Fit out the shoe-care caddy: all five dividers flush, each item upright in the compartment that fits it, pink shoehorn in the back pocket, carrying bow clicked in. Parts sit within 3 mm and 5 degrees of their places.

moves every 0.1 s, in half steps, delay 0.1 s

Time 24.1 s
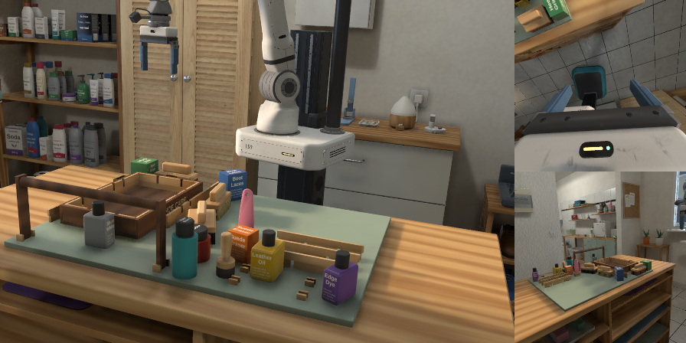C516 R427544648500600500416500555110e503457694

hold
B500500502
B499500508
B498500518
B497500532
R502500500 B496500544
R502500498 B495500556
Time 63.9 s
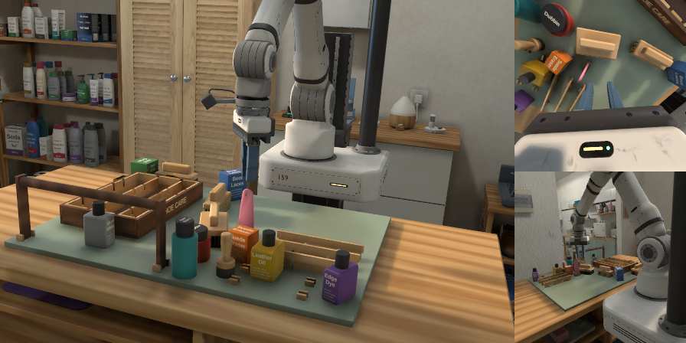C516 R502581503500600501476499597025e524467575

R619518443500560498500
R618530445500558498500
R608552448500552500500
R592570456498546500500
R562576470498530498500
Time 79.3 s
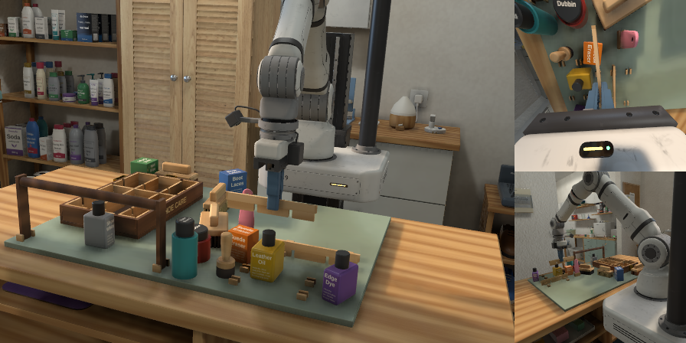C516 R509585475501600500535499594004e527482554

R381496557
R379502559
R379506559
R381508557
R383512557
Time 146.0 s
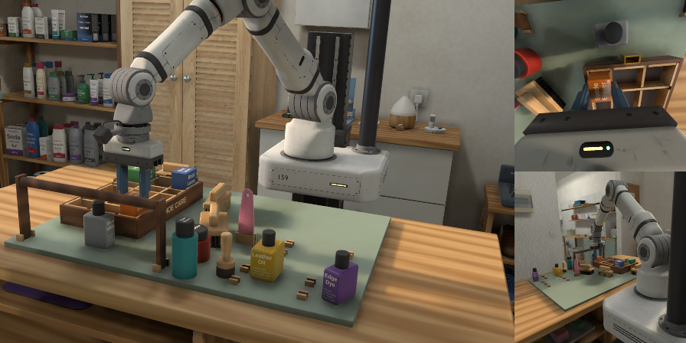C516 R442596501500600500406500535037e492489563

R500512502
R500510502
R500506500
R500502500
hold
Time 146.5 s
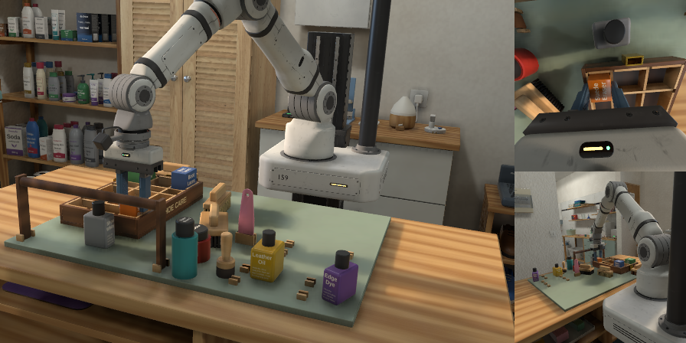C516 R442599501500600500406500535037e492490563

hold
R500500500500500500511
hold
hold
hold
hold
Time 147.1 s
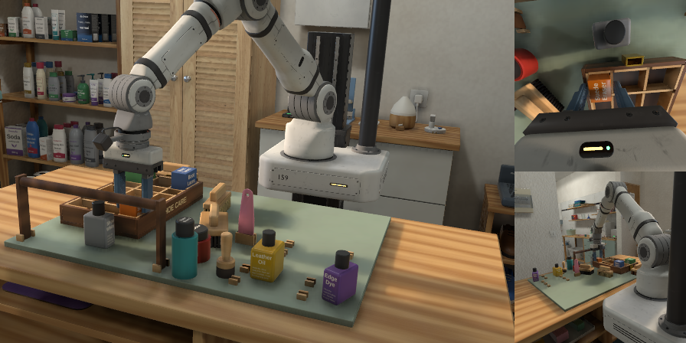C516 R442599501500600500406500535048e492490563

hold
R500478500
R502454500
R513430491500502500500
R528426481500506500500
R553450459500510500500
R575484443502514500519
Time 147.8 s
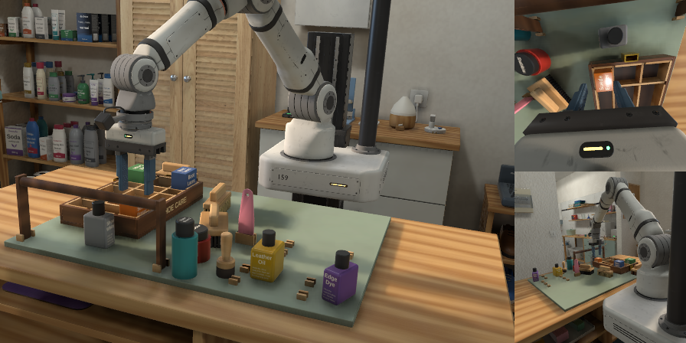C516 R444588499500600500407500536048e495486565

R588512432502516500500
R590520430500518500500
R588522434500518500500
R583524438500516500500
R568526448500512498500
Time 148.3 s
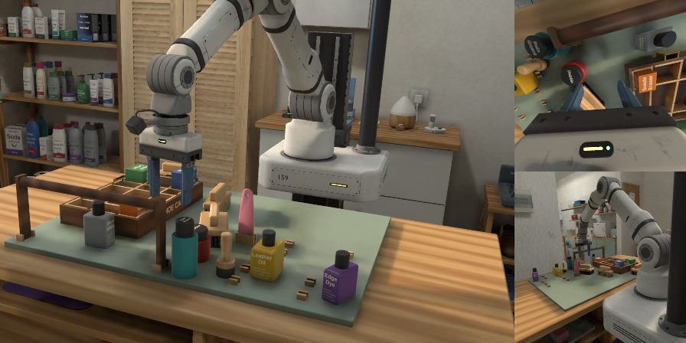C516 R465588484500600501413499549068e505487557

R547524464500510498500
R526518480
R513512491
R506506497
hold
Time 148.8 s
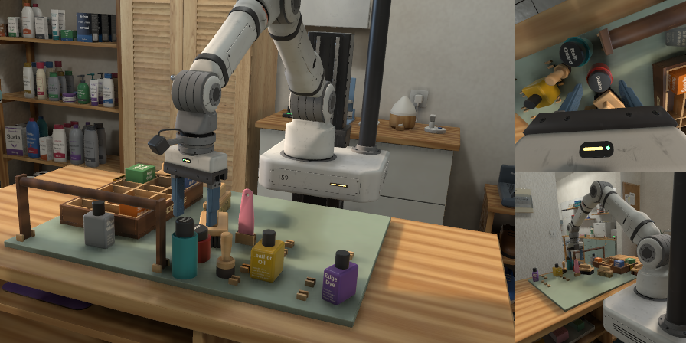C516 R476594475500600501417500555067e509492551

hold
R500500500
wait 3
R500514500
R500528500500502500500
R500534500
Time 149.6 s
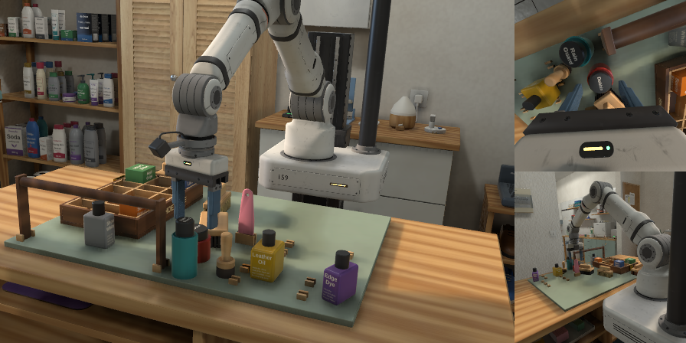C516 R476596475500600501417500555067e509492550

R500524500
R500514502
hold
R500502500
R500500500
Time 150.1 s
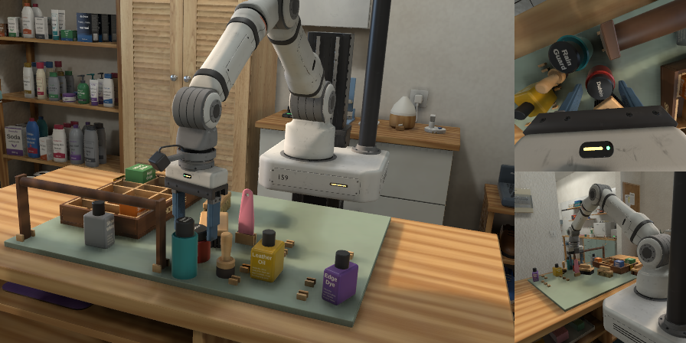C516 R476601475500600501417500556067e508494549

R500500500500500500475
hold
hold
hold
hold
hold
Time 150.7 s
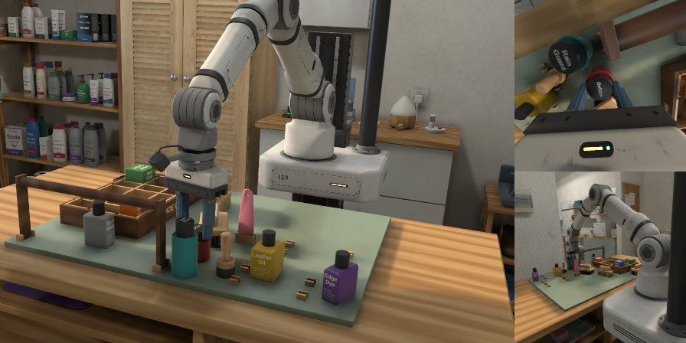C516 R476601475500600501417500556047e508494549

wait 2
R500484500
R500466502
R500438502
R497424512500502500500
R482430548500514500500
R468448591500526500500
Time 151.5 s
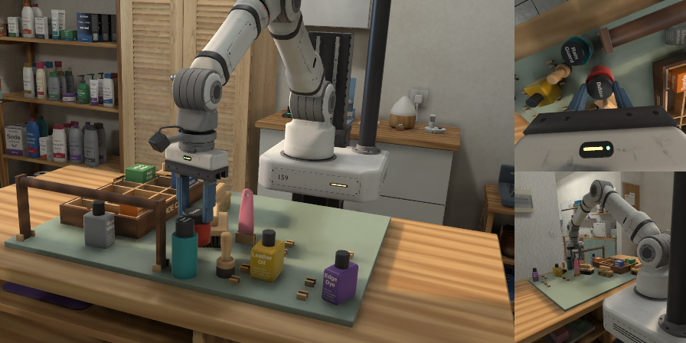C516 R476591476500600501417500556047e509490552

R458462616500532500500
R459470620500534500500
R458476618502534500500
R459478620502534500500
R457478622502534500500
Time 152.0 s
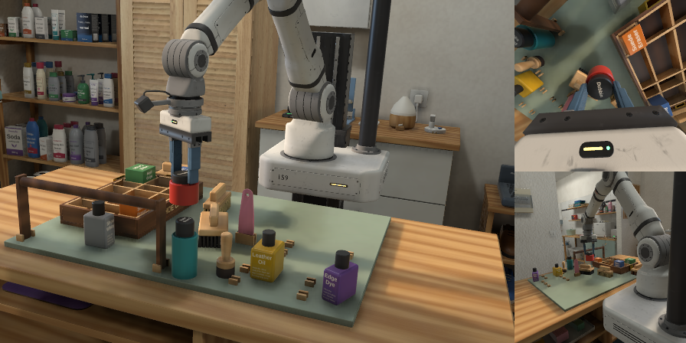C516 R466581502500600500435500576047e509475570

R457480622500536500500
R457482620500536500500
R457482620502534500500
R457486620502534500500
R456492618502534500500
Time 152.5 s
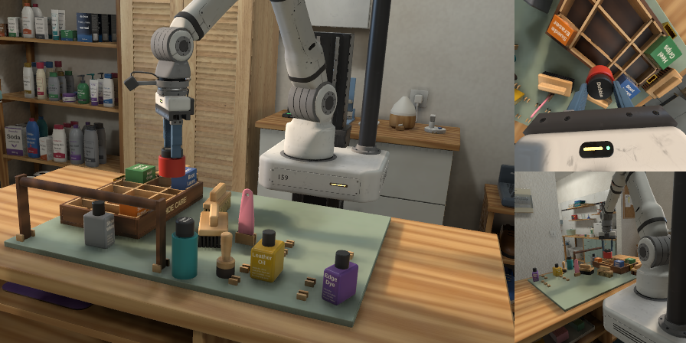C516 R455576533501600500460500592047e509466589

R461512608500530500500
R468532589502524502500
R481552552502514502500
R492556519502506500500
R500544502
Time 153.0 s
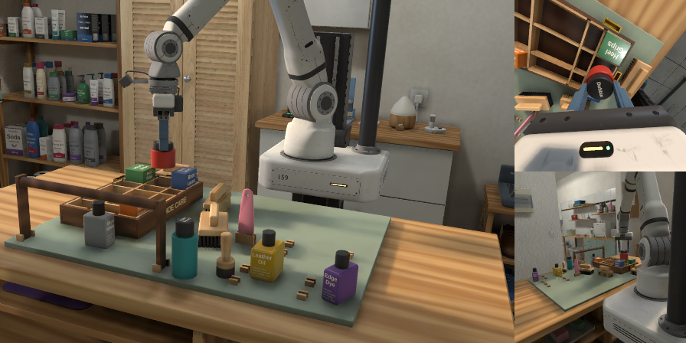C516 R447581556501600500483500598047e506464598

R500524500
R500510500
hold
hold
hold
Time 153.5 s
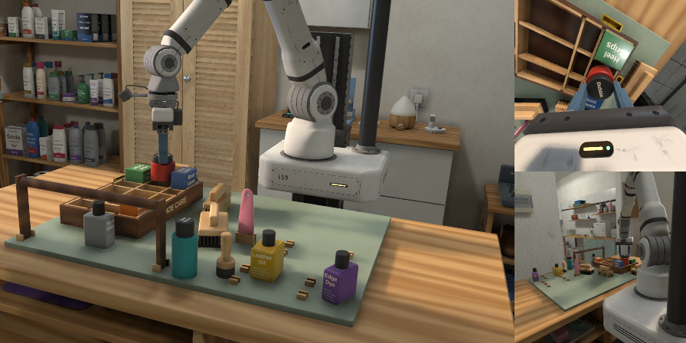C516 R447587557501600501483499599047e503466596

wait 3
R500500500
R500504500
R500506500
R500510500
R500510500
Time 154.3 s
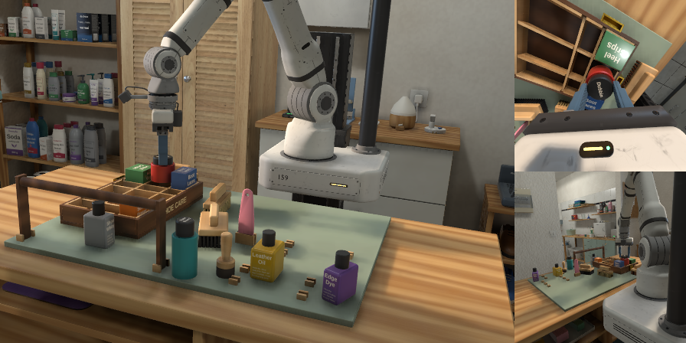C516 R447588557501600501483499599047e502466595

R500512502
R500510502
R500512500
R500510500
R500512500
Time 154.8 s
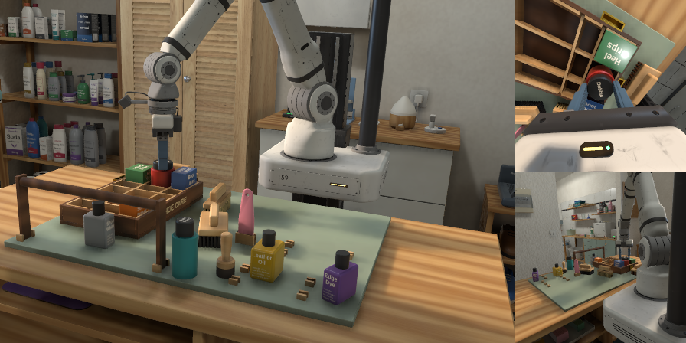C516 R447592557501600501483499599047e501467594

R500510500
R502512500
R502512500
R500512500
R500510500
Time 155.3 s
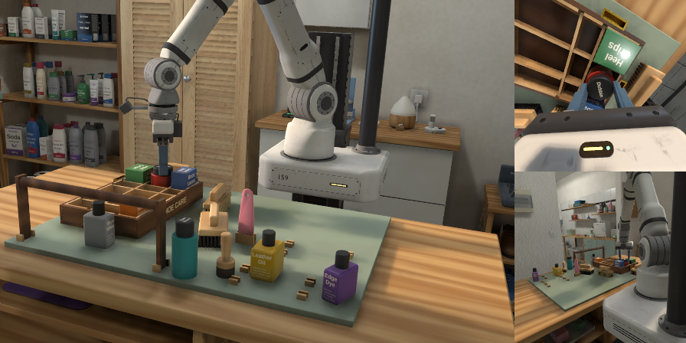C516 R447595557501600501483499599047e499468593

R500510500
R500510502
R500508502
R500506500
hold
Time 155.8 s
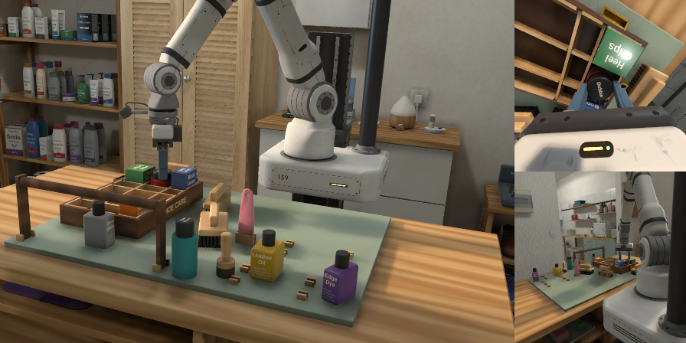C516 R447597557501600501483500599047e498469592

hold
R500500500500500500513
hold
hold
hold
hold
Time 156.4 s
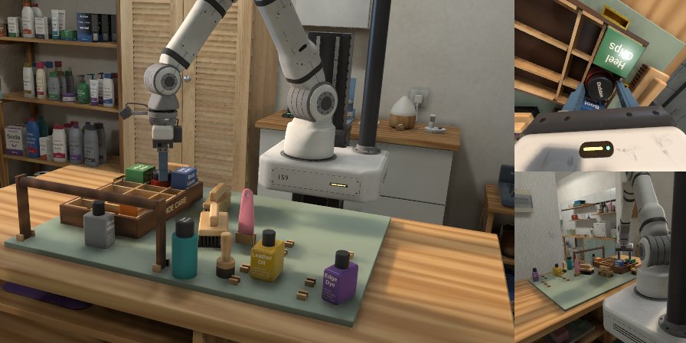C516 R447598557501600501483499599060e497469592

hold
R500474500
R504448500500496500500
R521438490500480500500
R542448476500462500500
R555468465500446500500
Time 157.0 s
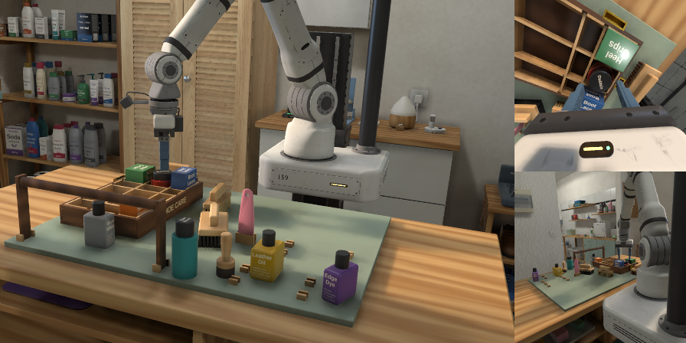C516 R448590556501600501478500598060e502466595

R563484462500440500478
R563496464500438500500
R563502462500438500500
R565506462500438500500
R565508462500438500500
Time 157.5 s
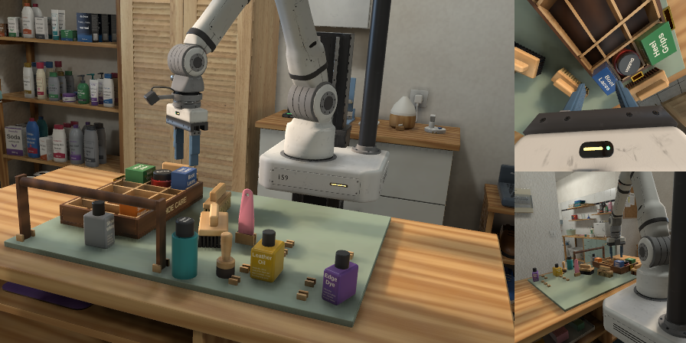C516 R463586547500600501433499575051e512463594

R565512462498438498500
R561516462498440498500
R552522471500450498500
R538524479500464500500
R521520488500480500500
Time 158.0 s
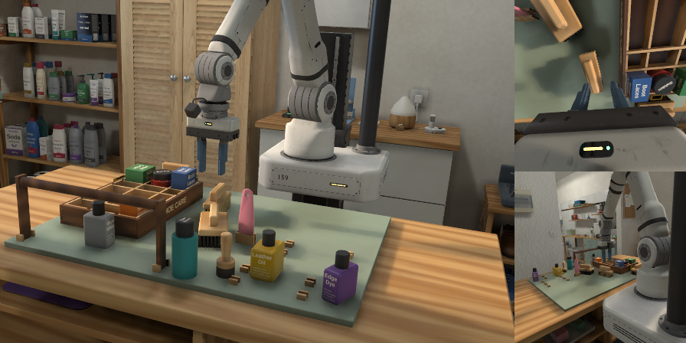C516 R479589538500600501405500532038e517463590

R510516495500490500500
R504510498
hold
R500500500
hold
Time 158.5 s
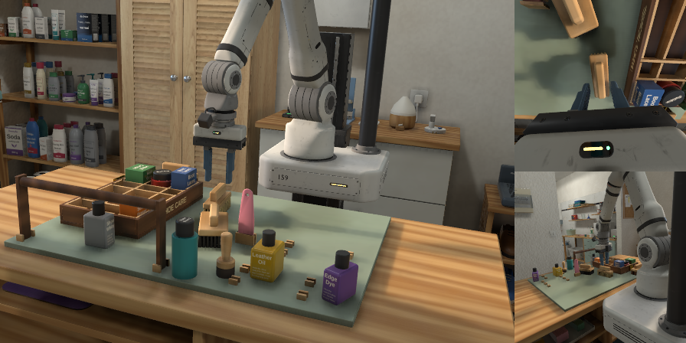C516 R482593536500600501402500522038e517464587

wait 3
R500518500
R500536500
R500542500
R500532500
R500520500
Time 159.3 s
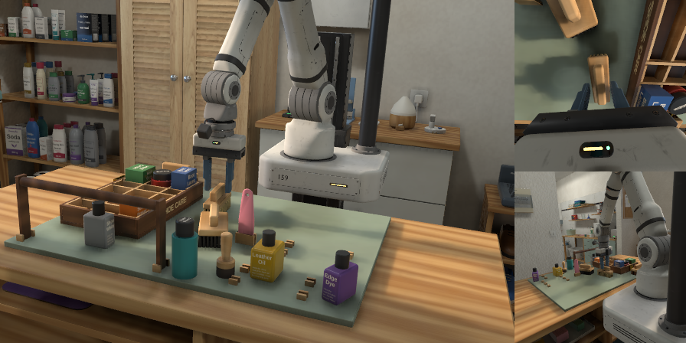C516 R482599536500600501402500522038e514466583

R500510500
hold
R500500500
R500500500500500500475
hold
hold
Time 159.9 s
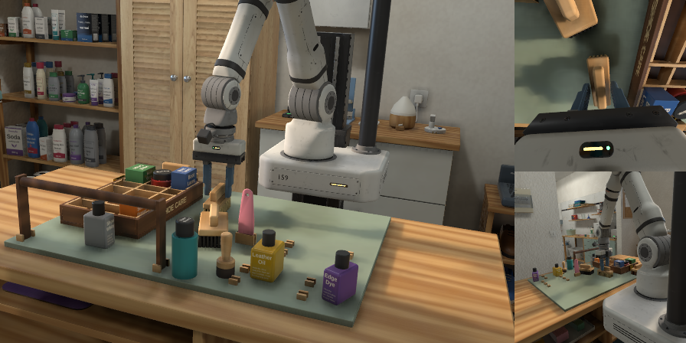C516 R482601536500600501402500522038e513467582

hold
hold
hold
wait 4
R500486500
R498470500
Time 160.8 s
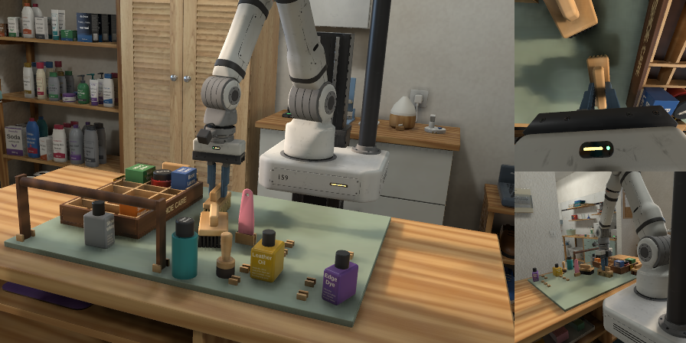C516 R482601536500600501402500522017e513467581

R488450495
R473438488500504500500
R446434475500506500500
R423436465500510500500
R408448458500510500500
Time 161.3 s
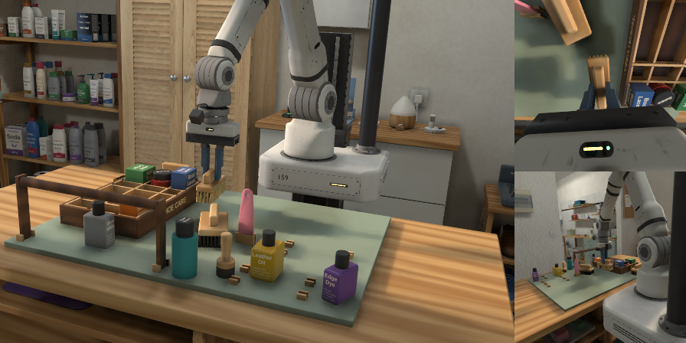C516 R476589534500600500403500524017e515464587

R402460457500512500500
R400480455500512500500
R404500456500510500500
R437526469500506500500
R473540486
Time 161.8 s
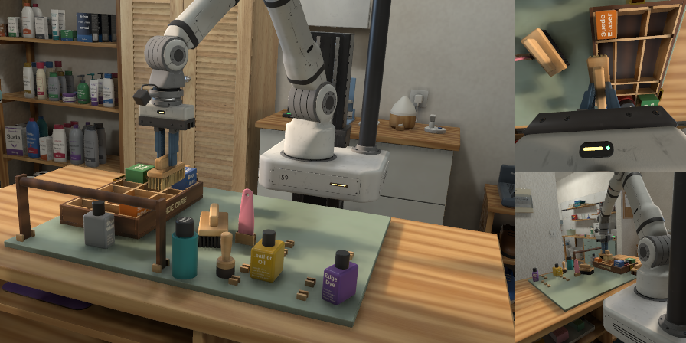C516 R452581523501600501406501533017e504471580

R496534498498502502500
R500520500
R500510500
hold
hold
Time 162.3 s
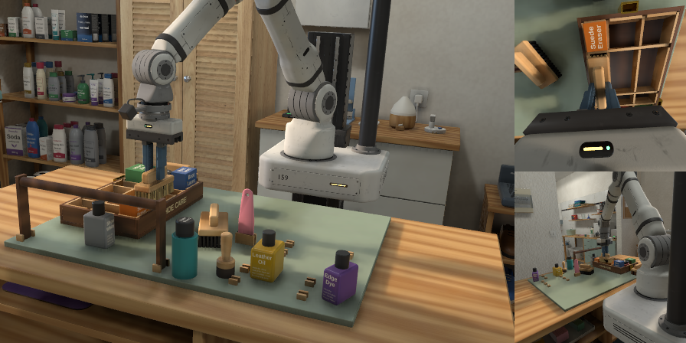C516 R449588521500600500406500535017e500475577

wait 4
R500500500
R500504500
R500506500
R500510502
R500510502
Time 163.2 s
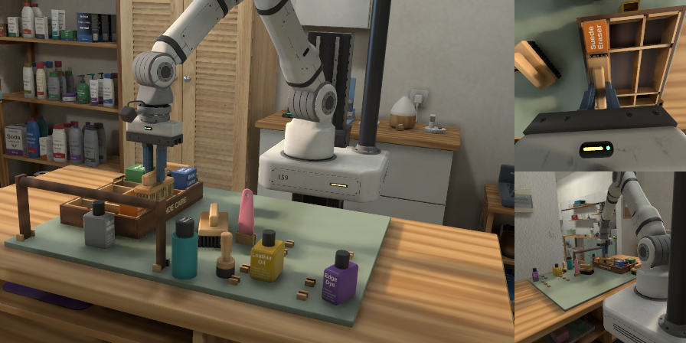C516 R449589521500600500406500535017e499475576

R500512500
R500512500
R500512500
R500512500
R500512500
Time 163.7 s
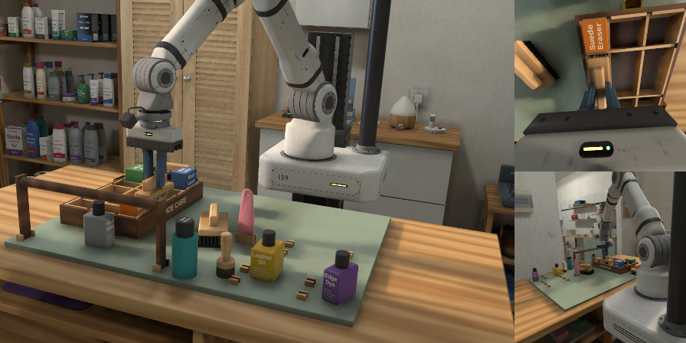C516 R449593521500600500406500535017e498476575

R502512500
R502510500
R500510500
R500510500
R500512500
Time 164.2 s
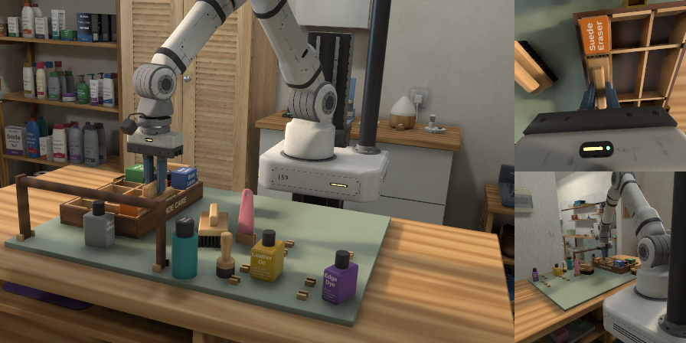C516 R449596521500600500406500535017e497478574

R500512500
R500512500
R500508502
R500506502
hold
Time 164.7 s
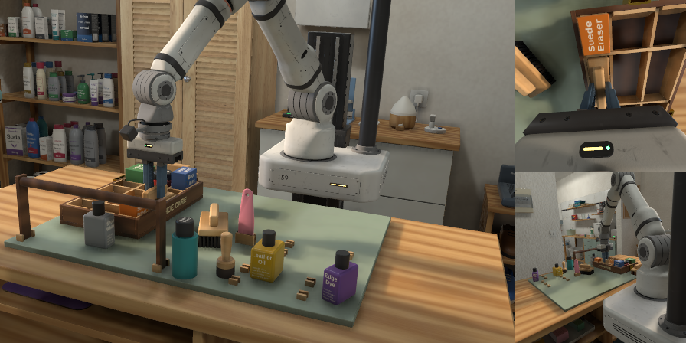C516 R449599521500600500406500535017e496479573

hold
hold
R500500500500500500513
hold
hold
hold
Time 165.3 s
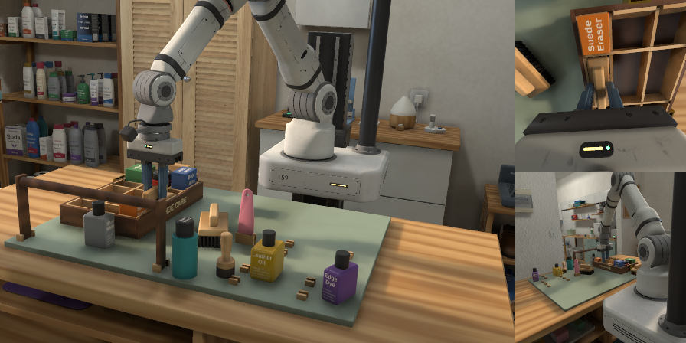C516 R449599521500600501406500535029e496479573

hold
hold
R500474500
R506448497500498500500
R527432484500492500500
R551438467500482500500
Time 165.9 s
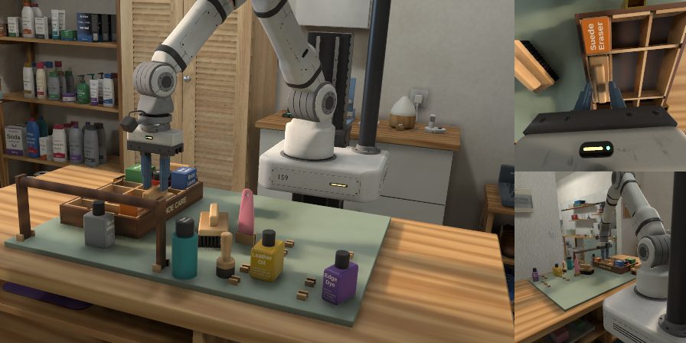C516 R449592520500600500406500534030e498477575

R580464449500472500500
R599492439500466500508
R608514432500462500500
R604522432500464500500
R584526446500470498500
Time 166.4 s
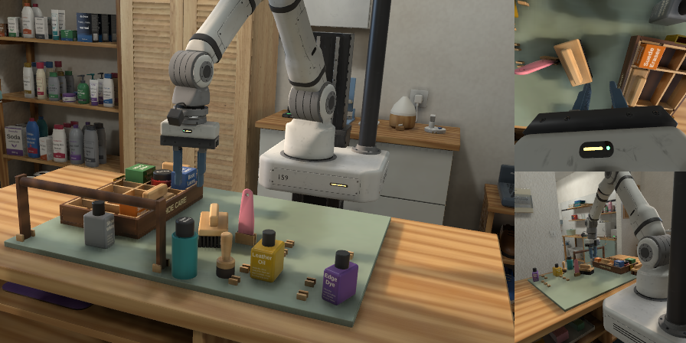C516 R472588506500600500400500508038e509473572

R559524463500478498500
R532520479500488498500
R517514490
R506508497498498500500
hold
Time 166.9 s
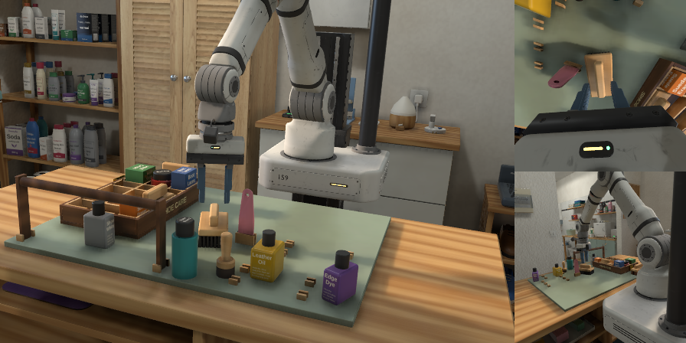C516 R483593499500600501400500495038e514476566

R500500500
hold
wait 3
R500518500
R500536500
R500542500
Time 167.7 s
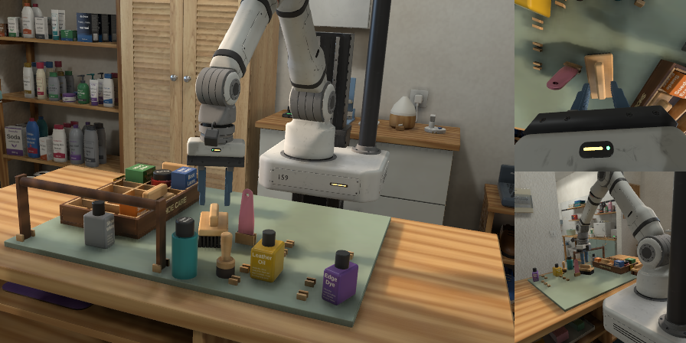C516 R483595499500600500400500494038e514476565

R500532500
R500520502
R500512502
hold
hold
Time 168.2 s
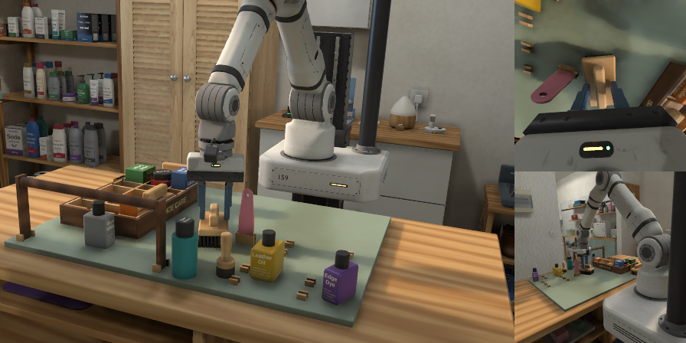C516 R483602499500600500400500494038e512479562

R500498500500500500474
hold
hold
hold
hold
hold
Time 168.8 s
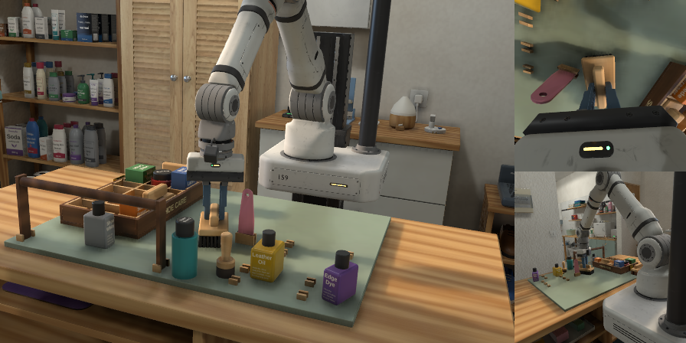C516 R483601499500600500400500494018e512480562

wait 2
R500484500
R498468502
R483446510500504500500
R464434523500510500500
R437428536500516500500
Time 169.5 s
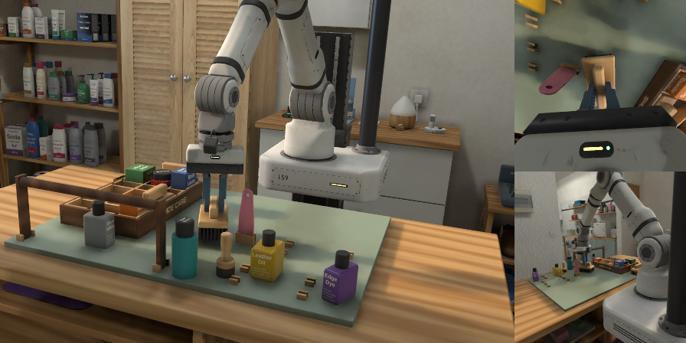C516 R482596500500600500400500495017e513477565

R418432547500520500500
R403442555500524500500
R397450557500526500500
R395464562502526500500
R393476562502528500500
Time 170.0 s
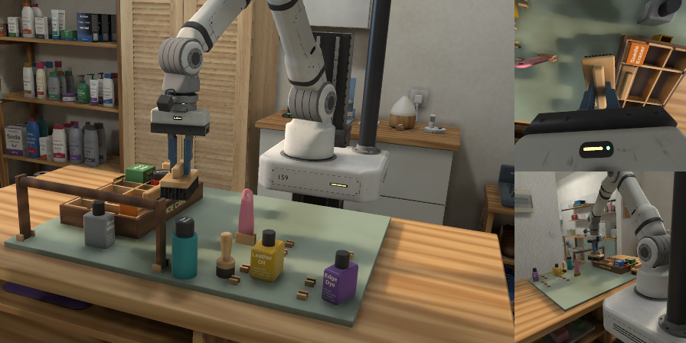C516 R461580511501600500401501513017e507472576

R395504562500528500500
R403528555500524502500
R431546538500516502500
R464550519500508502500
R489540507
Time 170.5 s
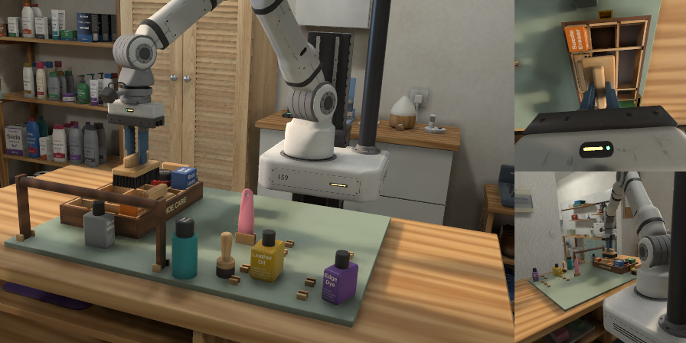C516 R437582525501600500406501533017e495476580

R498524502
R500510500
hold
hold
hold
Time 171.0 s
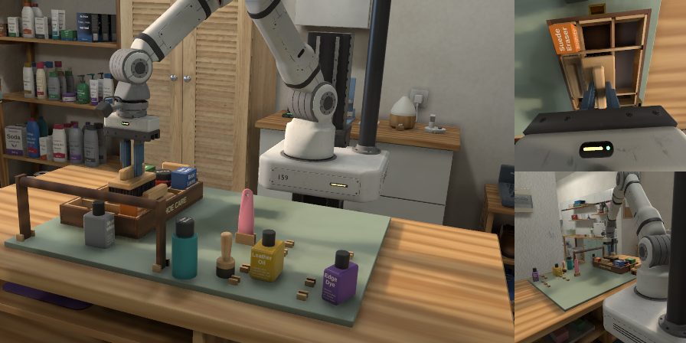C516 R435589526500600500406500534017e493478579

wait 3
R500500500
R500502500
R500506500
R500510500
R502512500
R502512500
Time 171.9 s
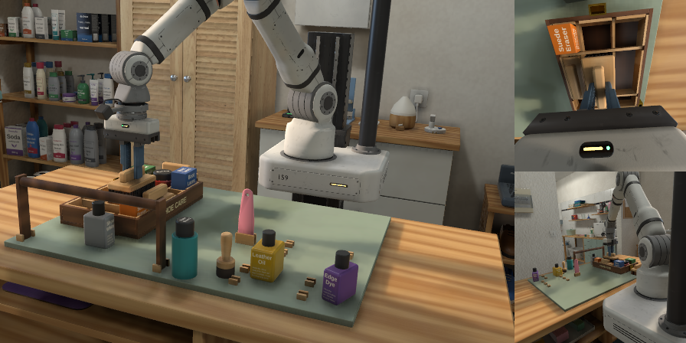C516 R435590526500600500406500534017e492478578

R500510500
R500510500
R500510500
R500512502
R500512502
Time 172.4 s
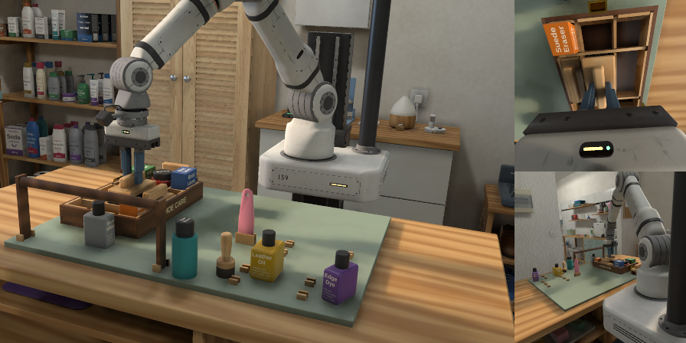C516 R435593526500600500406500534017e491480577

R500512502
R500510500
R500510500
R500512500
R500512500
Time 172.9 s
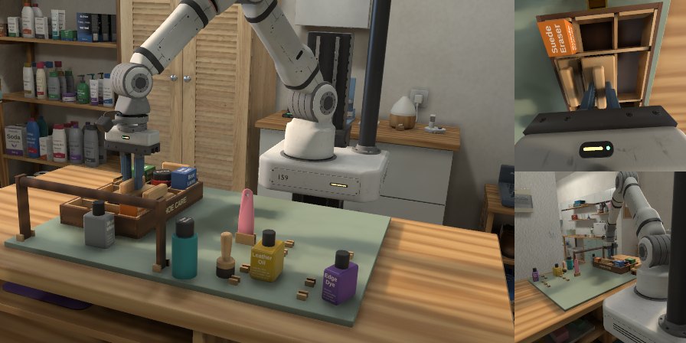C516 R435596526500600500406500534017e490481576

R500510500
R500508500
R500506500
hold
hold
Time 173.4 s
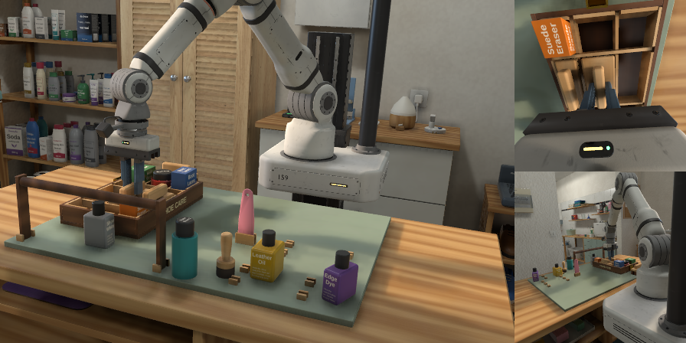C516 R435599526500600500406500534017e489482575

R500500500500500500512
hold
hold
hold
hold
hold
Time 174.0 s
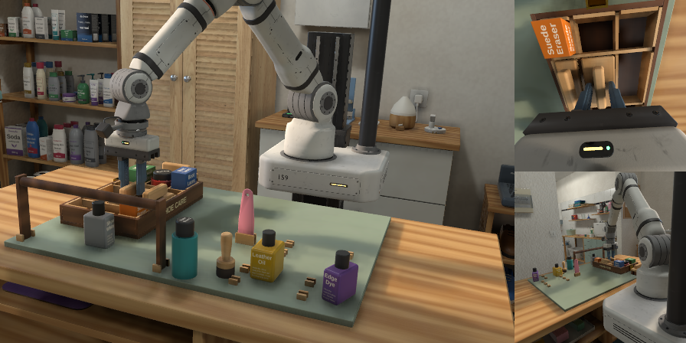C516 R435599526500600500406500534029e489482575

R500474502
R502448504500502500500
R506432520500516500500
R512438539500530500500
R515460559500546500500
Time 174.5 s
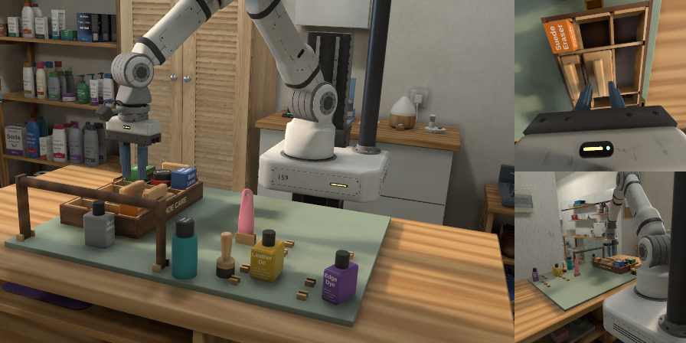C516 R436589528500600500409500541029e492478579

R520482570500556500508
R523498576502560498500
R521502576502562498500
R521504578500562500500
R521506578500562500500
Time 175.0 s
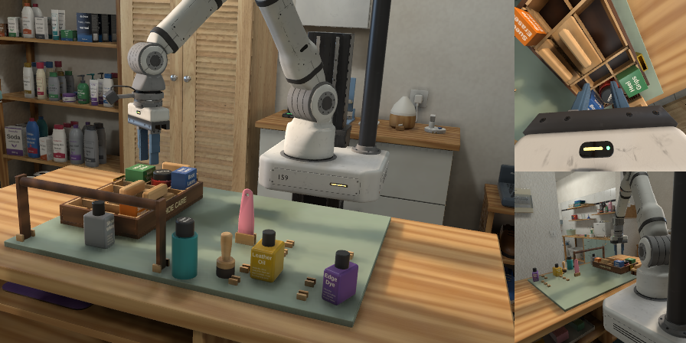C516 R441586546501600500439500579037e499470589

R523508578500560500500
R523508576502560500500
R523508576502562500500
R523510576500562500500
R523514576500562500500
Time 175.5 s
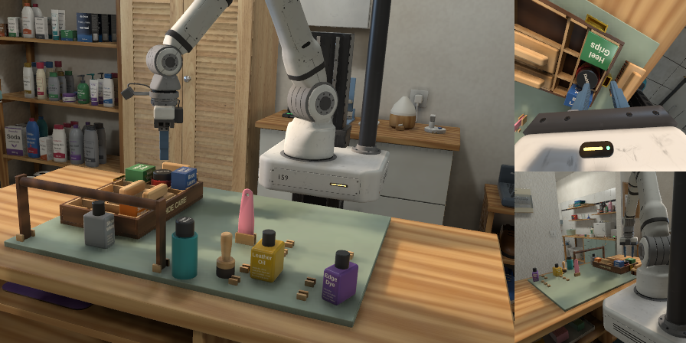C516 R447588566500600500489500599037e504464599

R521516574500558500500
R518516563502548500500
R512514545502536500500
R508512525502522500500
R503510514500512500500
